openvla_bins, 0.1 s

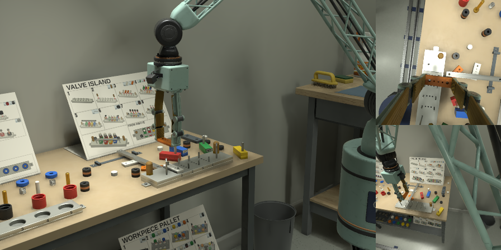R -67 36 1585, -1 96 28, -65 -22 73, 75. Base. Camera 621, -2 -96 -28

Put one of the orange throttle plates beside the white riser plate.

139 132 133 128 128 128 95 128 128 128
